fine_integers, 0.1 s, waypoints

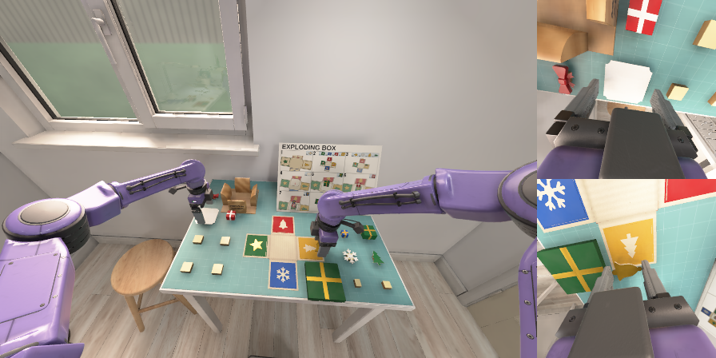R 482 -150 47, 0 -1 -100, 100 2 0, 52. L 605 304 47, 0 0 -100, -100 -1 0, 94. Base. Camera 135 7 625, 77 6 -64, 7 -100 0
48205,-15031,4728,22027,22360,-142,5225,60491,30442,4681,-22360,22034,30,9383,0,0,0

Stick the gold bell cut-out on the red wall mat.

52029,-10692,4702,22167,22257,64,5026,60463,30428,4735,-22364,22043,31,9400,-5,0,2
